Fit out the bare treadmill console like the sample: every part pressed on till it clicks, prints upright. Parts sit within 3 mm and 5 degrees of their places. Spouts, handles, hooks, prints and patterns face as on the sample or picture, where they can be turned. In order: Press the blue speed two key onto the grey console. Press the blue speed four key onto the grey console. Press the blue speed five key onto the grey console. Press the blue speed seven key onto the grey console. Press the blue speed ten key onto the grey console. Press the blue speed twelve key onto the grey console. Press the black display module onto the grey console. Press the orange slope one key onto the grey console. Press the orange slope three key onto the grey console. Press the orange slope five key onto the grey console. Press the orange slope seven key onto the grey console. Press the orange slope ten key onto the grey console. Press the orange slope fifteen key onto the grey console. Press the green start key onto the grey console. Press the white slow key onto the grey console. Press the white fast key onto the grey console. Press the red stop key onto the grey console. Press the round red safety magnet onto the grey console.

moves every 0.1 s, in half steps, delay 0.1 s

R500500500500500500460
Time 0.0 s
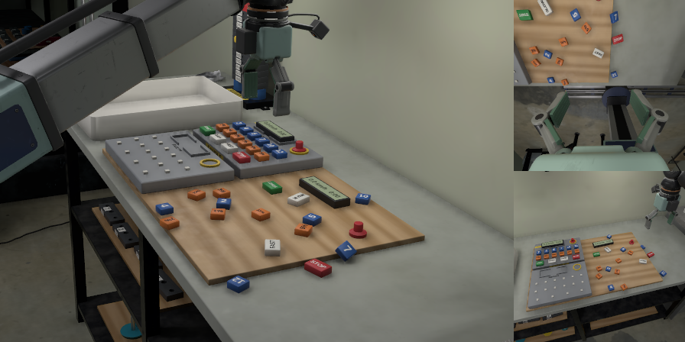C521 R507583540500600500547500412096e491535523

R505506507500496500460
R511518517500490500460
R521536533500480500460
R529554548500470500483
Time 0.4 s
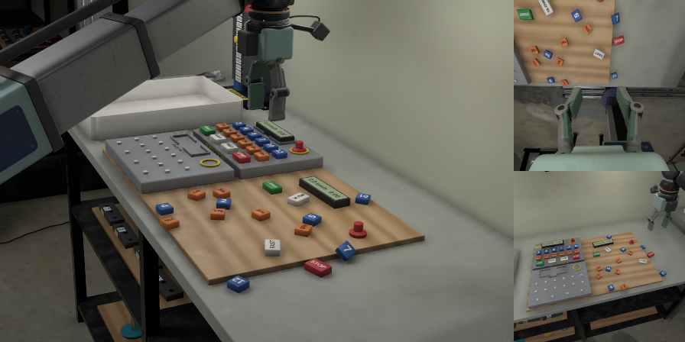C521 R509587543500600500552500415043e492537525

R537572559500460500500
R540588567500454500500
R540602567500450500500
R537612561500448500500
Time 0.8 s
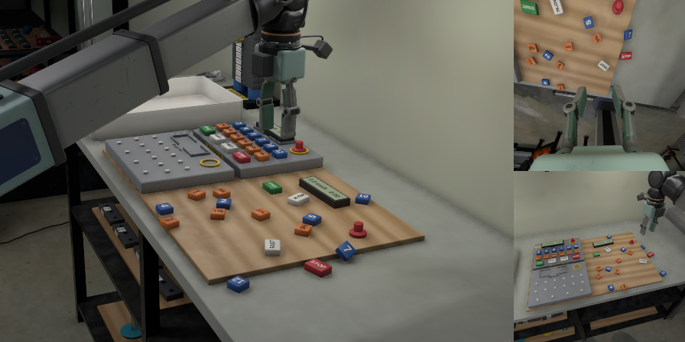C521 R514598552500600500569500427043e498547534

R534612554502450500500
R527602545502454500500
R521584533502464500500
R514564524500472500500
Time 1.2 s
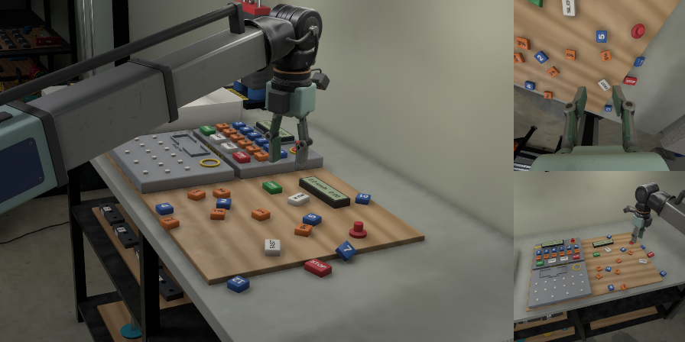C521 R519616560500600500586500449043e502562541

R508542515500482500500
R505522507
hold
hold
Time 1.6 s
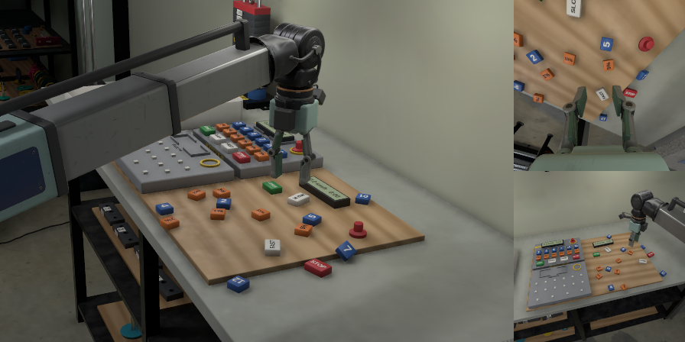C521 R520620561500600500589500454043e503566543

R500502500
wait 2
B500505500
B501518500
B501534500
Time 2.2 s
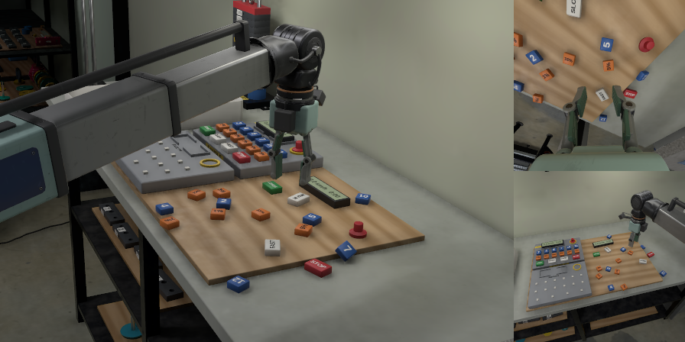C521 R519620562500600500589500454043e502567545

B501546501
B502550501
B502544501
B501530500
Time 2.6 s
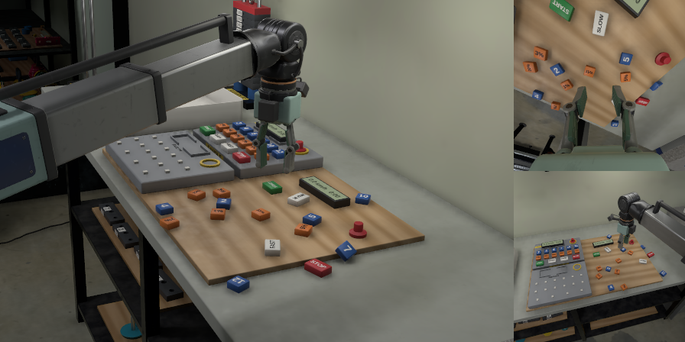C521 R510620582500600500589500454043e494566563

hold
hold
hold
hold
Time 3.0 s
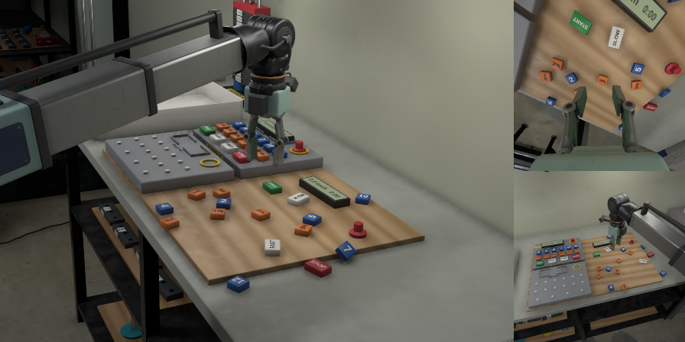C521 R509620584500600500589500454043e492567565

hold
hold
R482516505500492500500
R463534511500482500500
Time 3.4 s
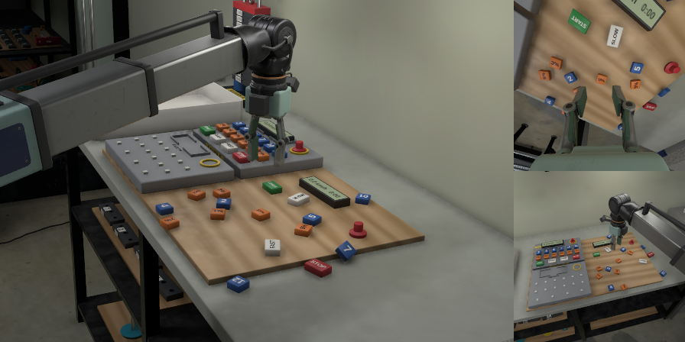C521 R508621584500600500590500456043e492567565

R438560521500470500500
R421576526500460500500
R415580529500456500500
R421576526500456500500
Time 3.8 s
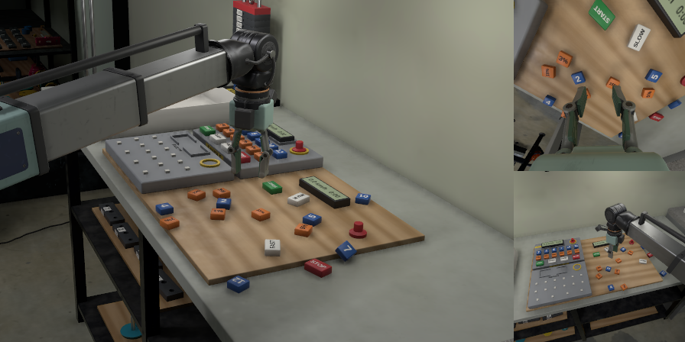C521 R498631587500600500596500472043e482576568

R438560519500464500500
R456544515500474500500
R473524508500484500500
hold
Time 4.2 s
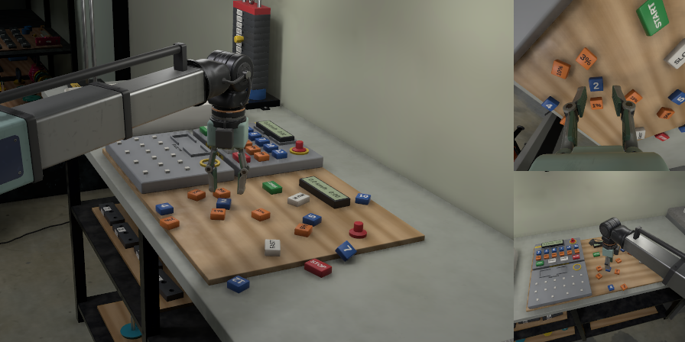C521 R489639590500600500599500489043e474583570

hold
R500502500
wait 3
R502510498
R502522498
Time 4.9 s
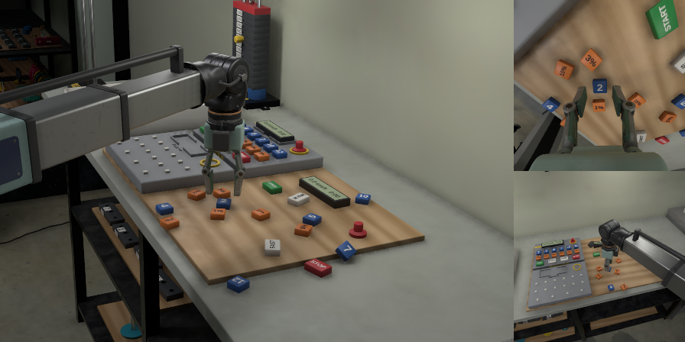C521 R489640590500600500600500490043e474584570

R502534498
R502536498
R500528498
hold
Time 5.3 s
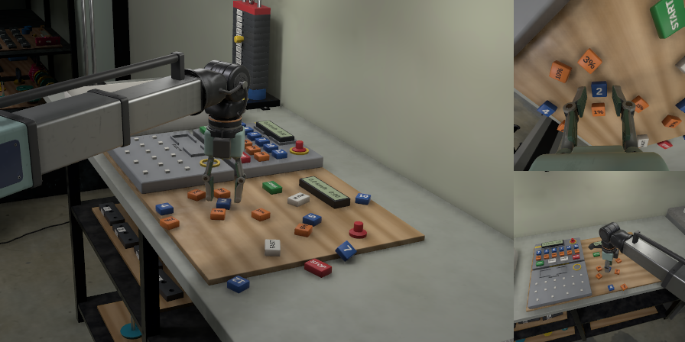C521 R489644590500600500600500490043e474588570

R500506500
hold
R500500502500500500460
R500500500500500500460
R500500500500500500460
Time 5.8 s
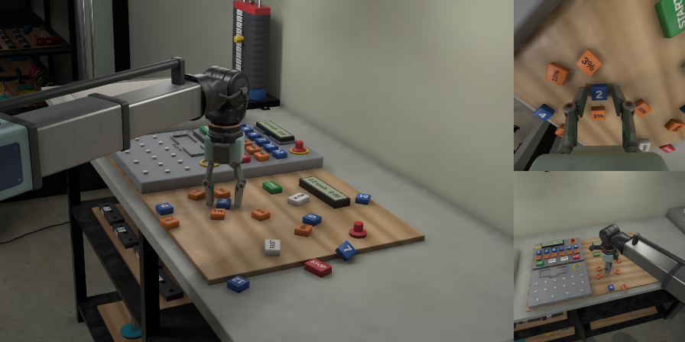C521 R489646590500600500600500490043e474589570

hold
R500500500500500500472
hold
R500496500
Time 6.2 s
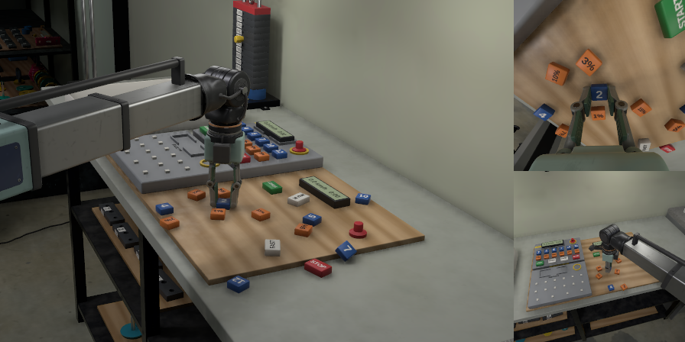C521 R489646590500600500600500490026e474589570

R500472500
R498444502
R491422520500506500500
R478420542500514500500
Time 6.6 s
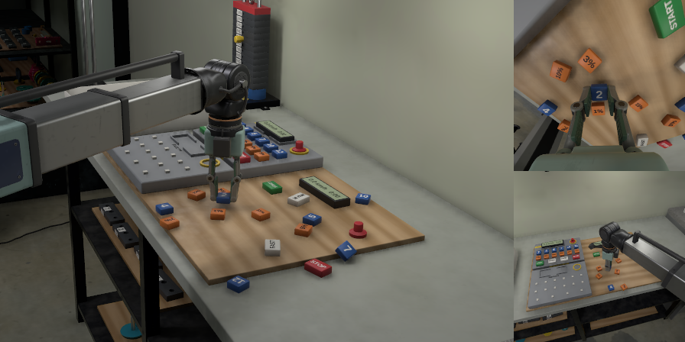C521 R489639590500600500599500490026e474583570

R462438572500524500500
R447460597500534500500
R438482614500540500500
R435494623500542500500
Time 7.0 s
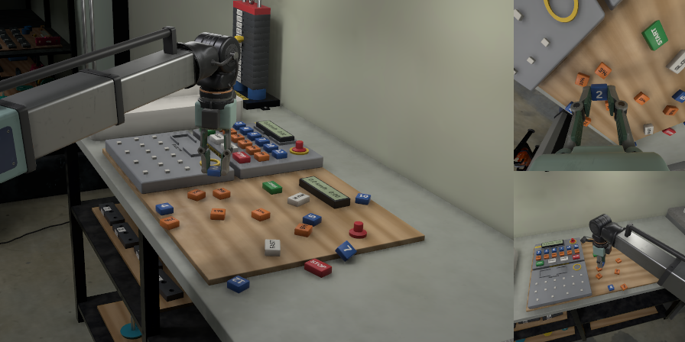C521 R480631606500600500596500471026e468576582

R435498625502542500500
R433500625502542500500
R433500623502544500500
R433500623500544502500
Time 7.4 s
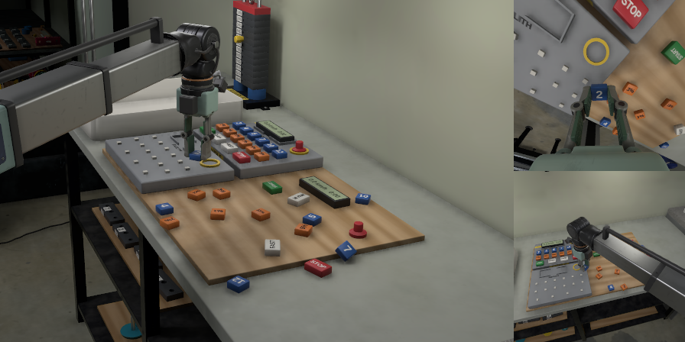C521 R470631625501600500586500450026e459576600

R433500623500544502500
R433500625500544502500
R433500625500544500500
R433500625500542500500
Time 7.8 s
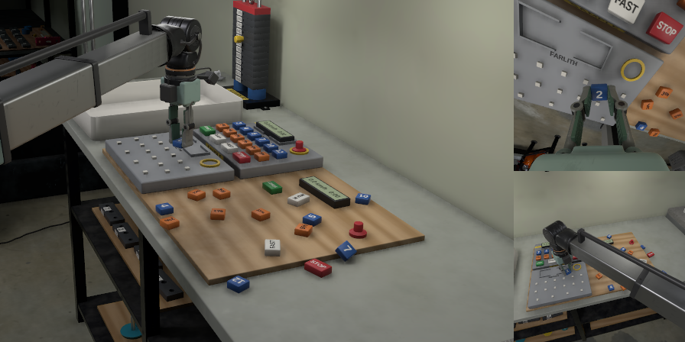C521 R459631644500600500572500431026e451576619

R433500623502542500500
R435500621502542500500
R440500614502540500500
R448502601500538500500
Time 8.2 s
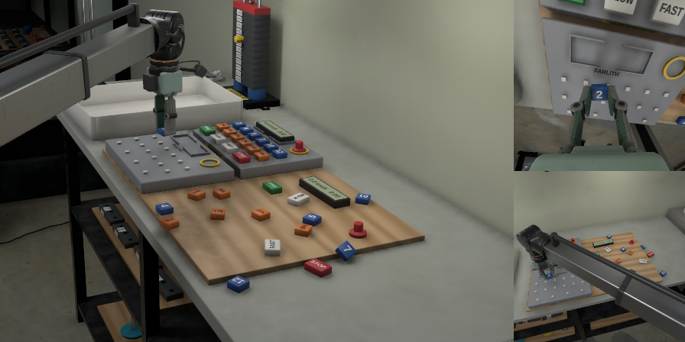C521 R450631661500600500557500418026e442576637

R459508579500530500500
R472514555500522500500
R482514531500514500500
hold
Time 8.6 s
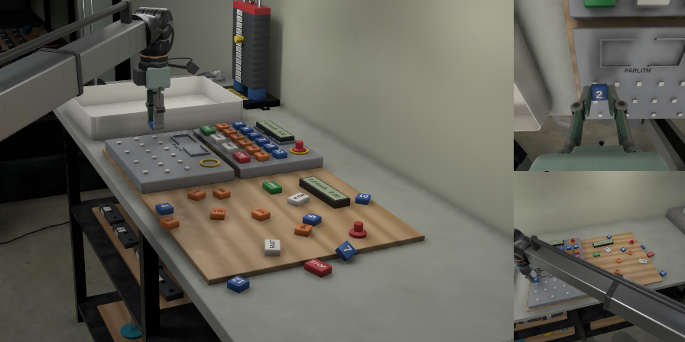C521 R444632672500600500544500410026e437577648

hold
hold
hold
R500512500
R500522500
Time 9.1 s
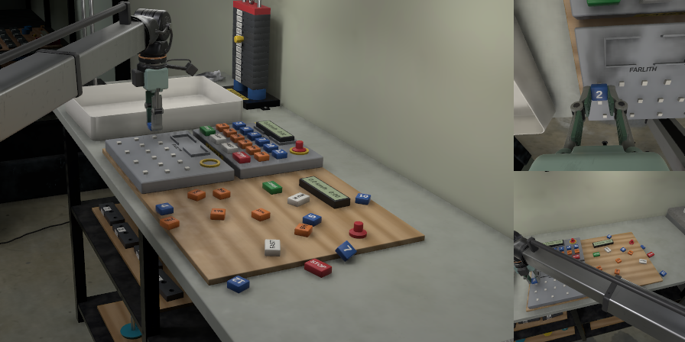C521 R444633672500600500543500410026e437578648

R500528502
R500526502
R500524500
R500524500
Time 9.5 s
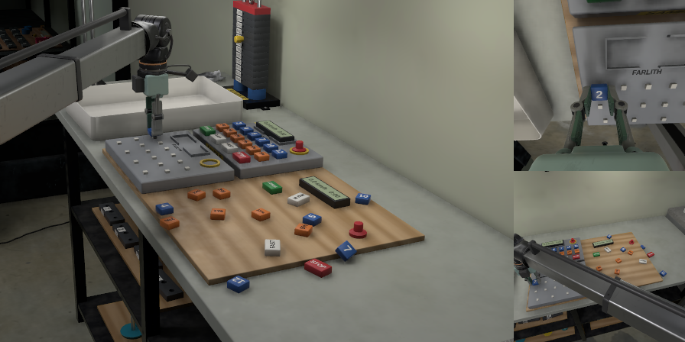C521 R444638672500600500543500410026e437581648

R500522500
R500522500
R500518500
hold
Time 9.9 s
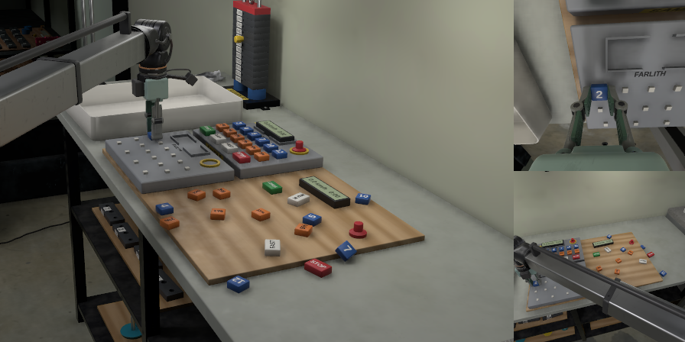C521 R443639672500600500543500410026e437583648

R500518500500500500500
hold
hold
R500508500
R500500500
R500498500
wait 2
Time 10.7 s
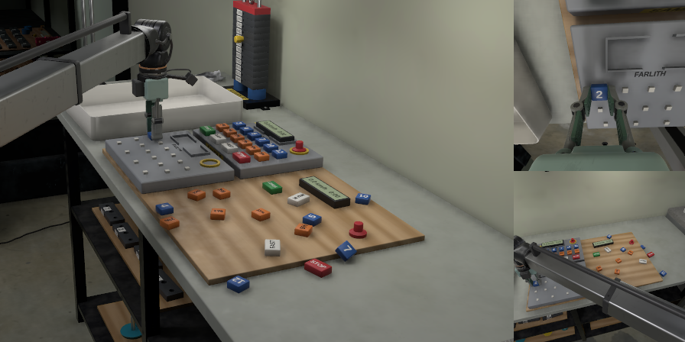C521 R444639672500600500543500410026e437583648

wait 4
R500500500
R500502500500500500510
R500502500500500500508
hold
hold
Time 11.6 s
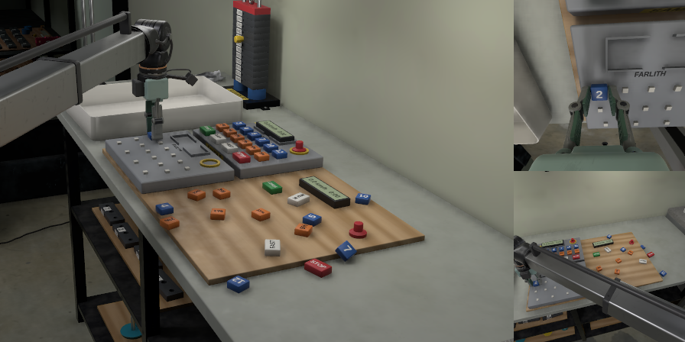C521 R443639672500600500543500410034e437583648

R500496500
R500472500
R501448496
R505448479
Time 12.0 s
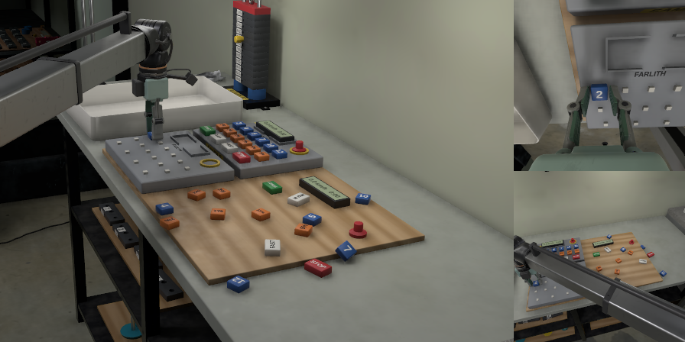C521 R444637672500600500543500410034e437580648

R508466456500498500509
R513486421
R519496394500496500500
R520500374500496500500
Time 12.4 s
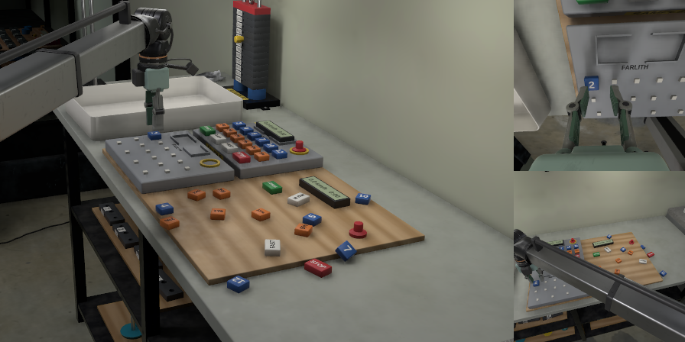C521 R445632665500600500544500410043e438576639

R523500367500494500500
R523502365
R523500365500496500500
R522500363500496500500
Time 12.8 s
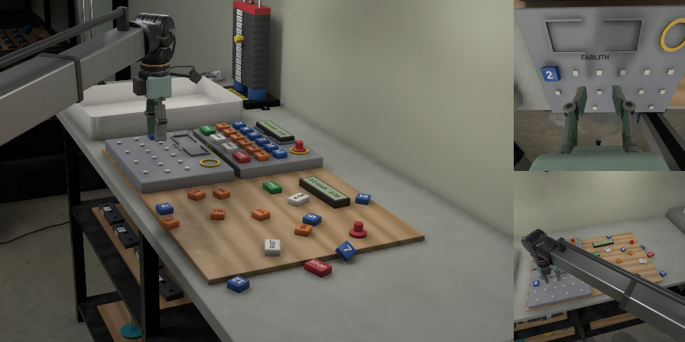C521 R449632644500600500546500411043e441576618

R522500363500496500500
R522500363500494500500
R523500365
R525500365498494500500
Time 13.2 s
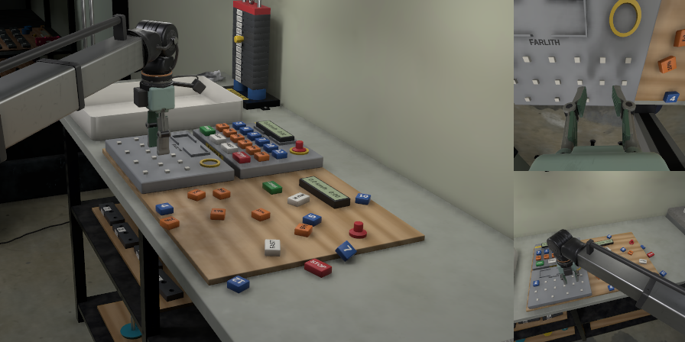C521 R453632623500600501548501413043e444577597

R525500365
R525502365498496500500
R523508365500496500500
R520520376500496500500
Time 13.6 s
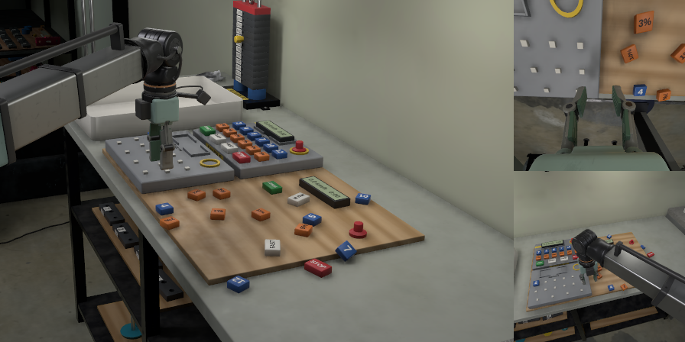C521 R457632599500600500551500414043e446577576

R518532390500496500500
R514538415
R509536440
R505526465498498498500
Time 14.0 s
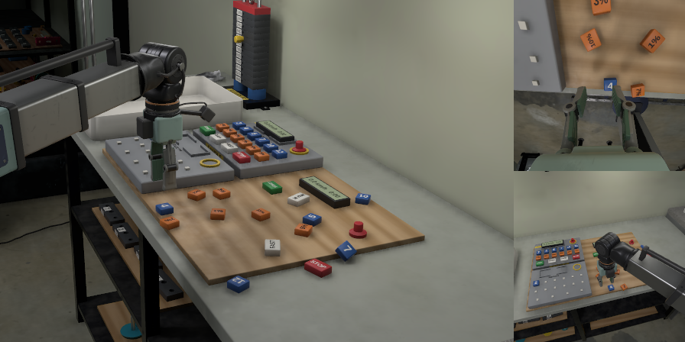C521 R460637584499600501552501415043e448582562

hold
hold
R500502498500500500500
R500500500
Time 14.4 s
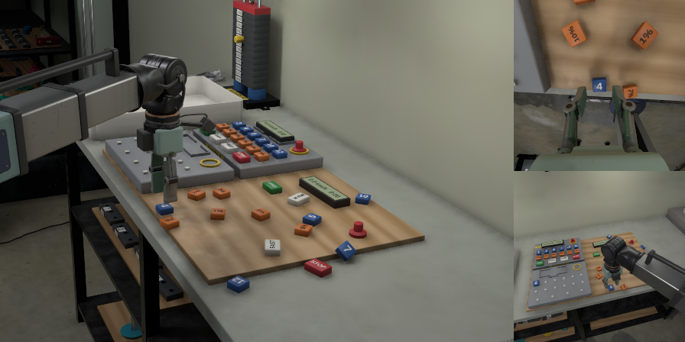C521 R460639582500600500553500415043e448583560

hold
R500502500
R500514500
R500528500
R500536500
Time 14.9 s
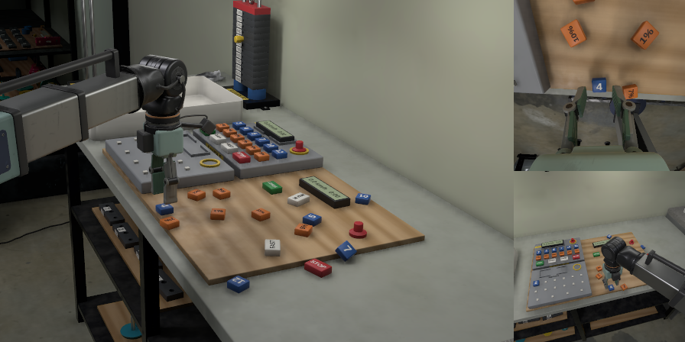C521 R460640582500600500553500415043e448584560

R500538500
R500528500
R500516500
hold
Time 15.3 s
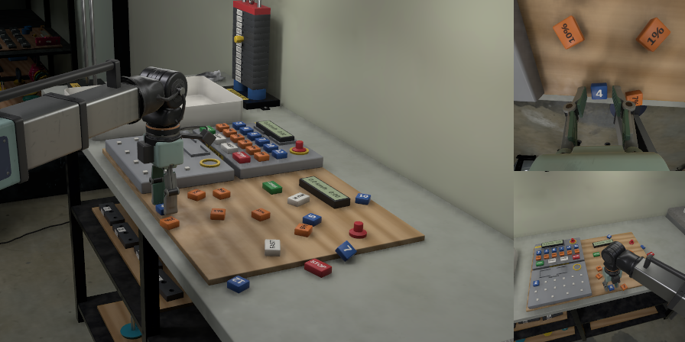C521 R460645582500600500553500415043e448589560

hold
R500502500500500500460
R500500500500500500460
R500500500500500500460
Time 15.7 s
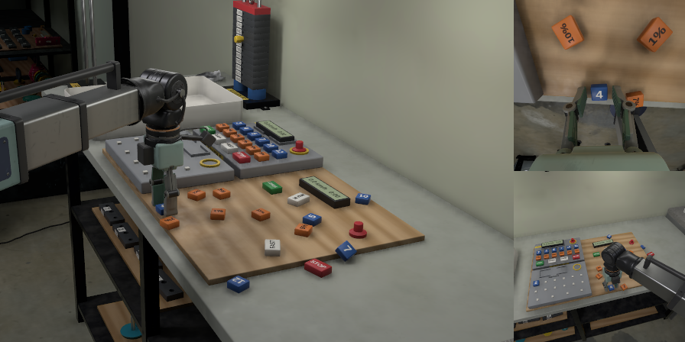C521 R460646582500600500553500415028e448589560

R500500500500500500462
hold
hold
R500496500
R500472500
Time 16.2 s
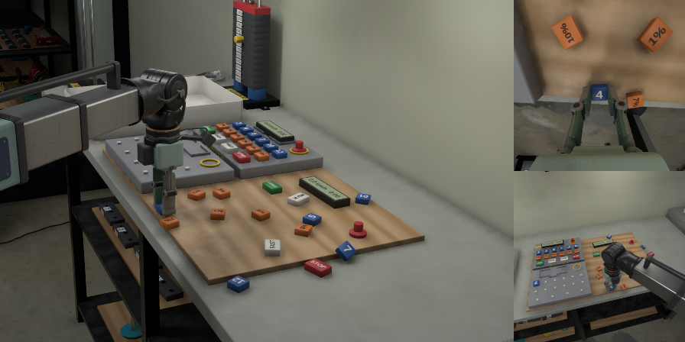C521 R460646582500600500553500415026e448589560

R499444504
R497422521
R494418543500502500500
R489438578
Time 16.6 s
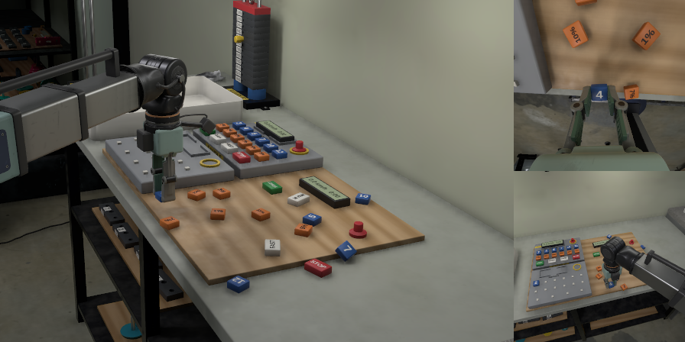C521 R460634585500600500552500415026e448580562

R485462607500504500500
R482482628500504500500
R484492636500506500500
R482498636500506500500
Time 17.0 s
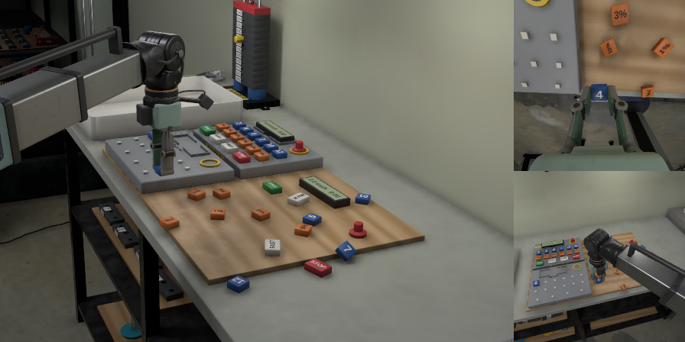C521 R457631602500600500551500414026e446576580

R482500636
R482500636502506500500
R482500636
R482500636502506500500
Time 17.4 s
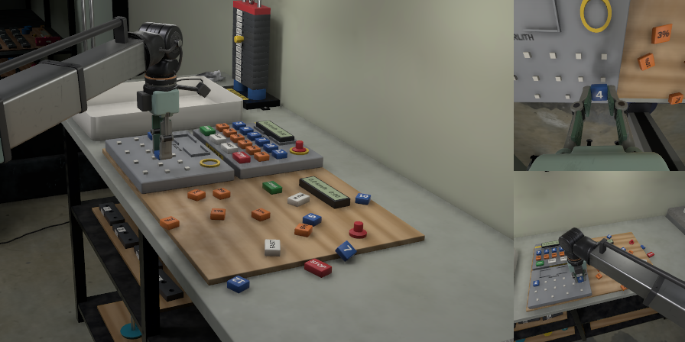C521 R454631626500600500548500412026e444576600

R482500636
R482500638500506500500
R482500636
R482500626500506502500
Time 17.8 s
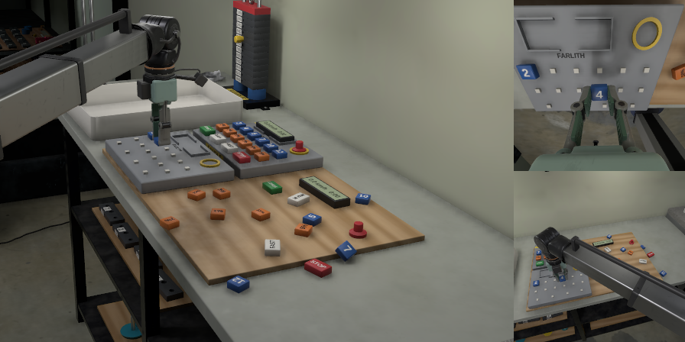C521 R451631645500600500546500411026e443576621

R484502612
R488508585
R493514560502502500500
R495514535
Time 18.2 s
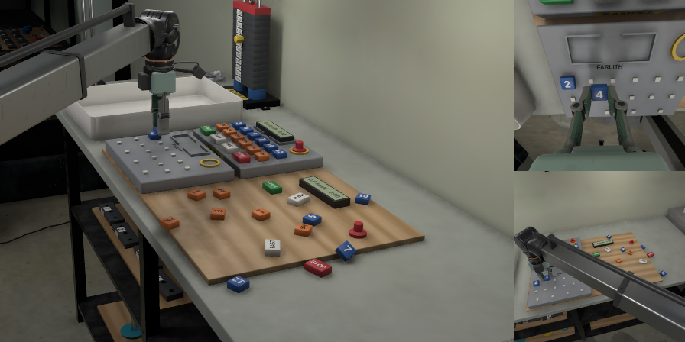C521 R449632660500600500544500410026e441576636

hold
hold
hold
hold
R500512500
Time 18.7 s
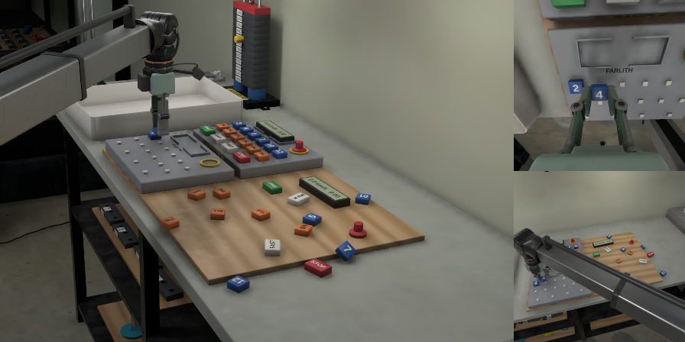C521 R448633662500600501544500410026e441577638

R500522500
R500530500
R500528500
R500524500
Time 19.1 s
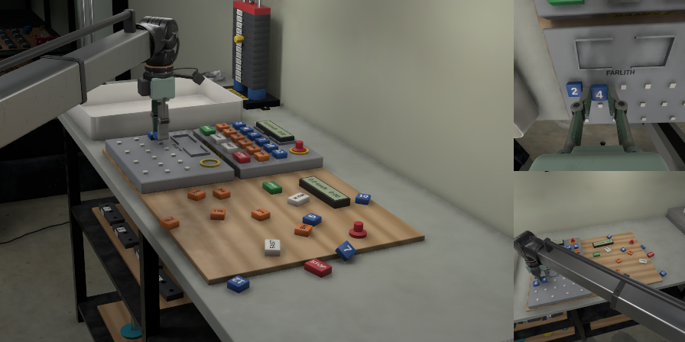C521 R448637662500600500544500410026e441581638

R500522500
R500522500
R500520500
R500518500
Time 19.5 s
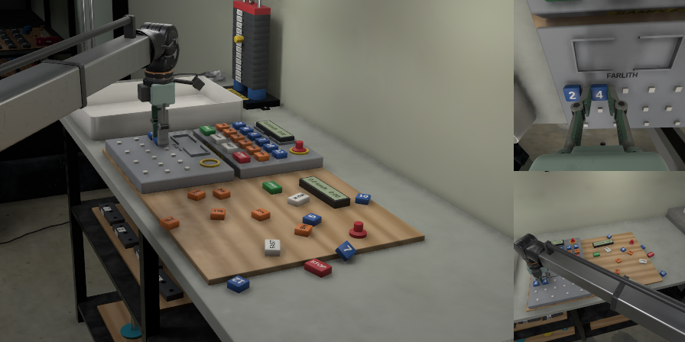C521 R448639662500600501544500410026e441583638

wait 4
R500508500
R500500500
R500498500
hold
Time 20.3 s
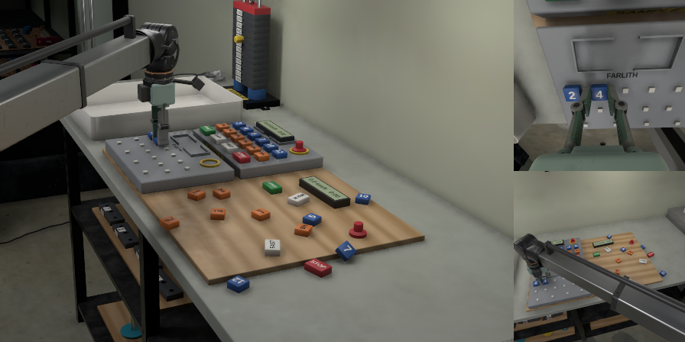C521 R448639662500600500544500410026e441583638

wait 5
R500500500
R500502500500500500510
R500502500500500500508
hold
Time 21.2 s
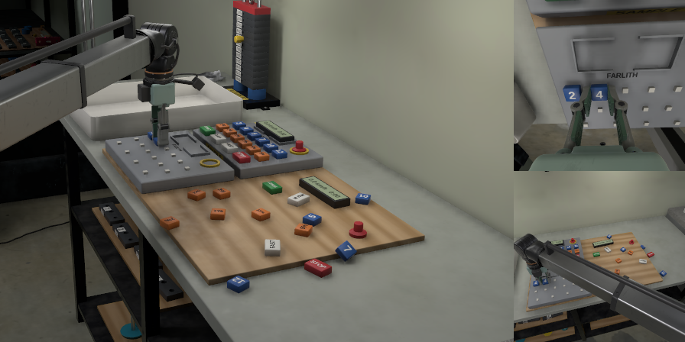C521 R448639662500600500544500410032e441583638

hold
R500496500
R500472500
R504448497
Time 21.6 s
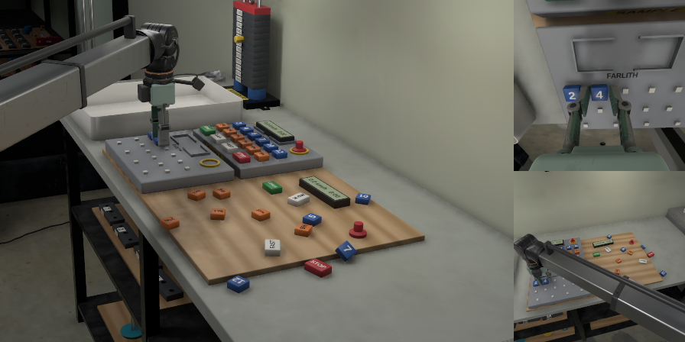C521 R448637662500600500544500410034e441582638

R516448484500498500500
R533466465500496500509
R557486437500492500500
R577498416500488500500
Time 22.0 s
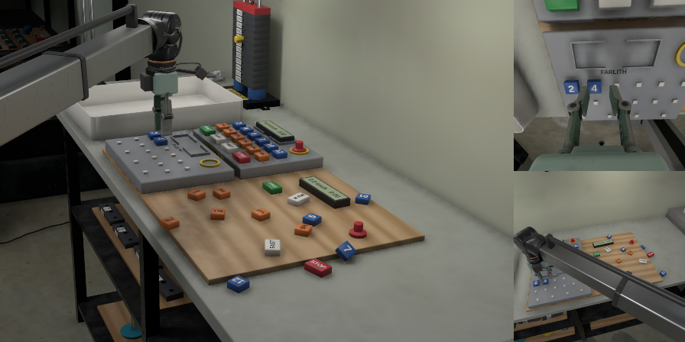C521 R454632656500600500546500411040e444576634

R590500400500486500500
R597500393500486500500
R599500392500484500500
R599500390500484500500
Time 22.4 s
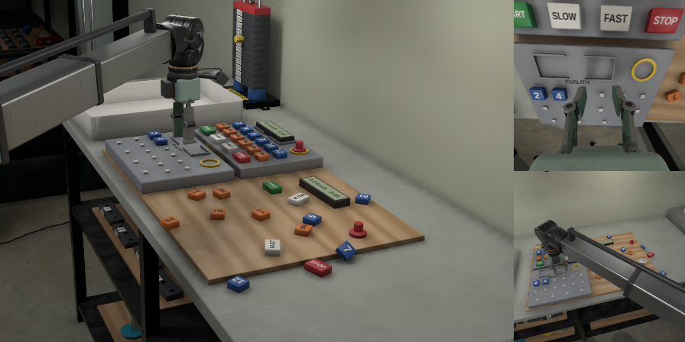C521 R469632640500600501553501415043e457576619

R599500392500484500500
R599500390498486500500
R599500392498486500500
R599500392498486498500
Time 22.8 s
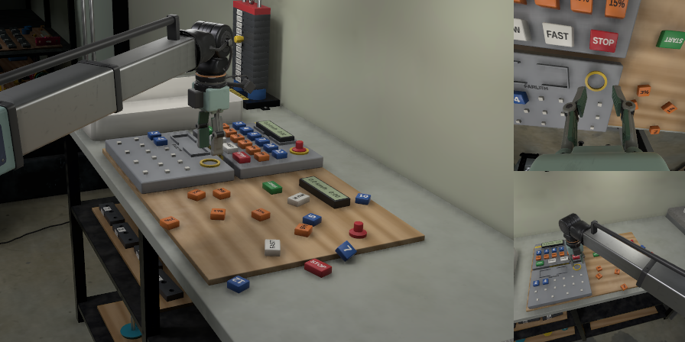C521 R483632625499600500559501419043e471576603

R599500392500484498500
R599500390500484498500
R599500390500484500500
R597500391500486500500
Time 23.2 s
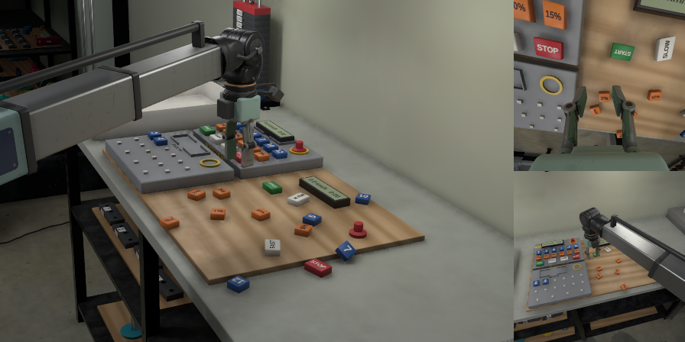C521 R499632608500600500566500424043e485576588

R597500393500486500500
R597500393500486500500
R599504392500486500500
R599508392500484498500
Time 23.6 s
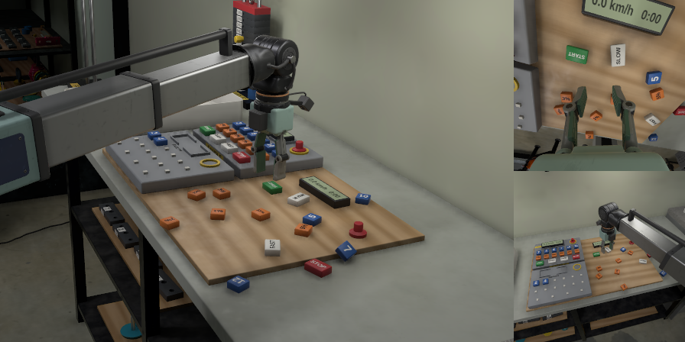C521 R515632592499600501571501430043e499577573

R590520400500486498500
R580532411498486498500
R561538432498490500500
R546536453498492500500
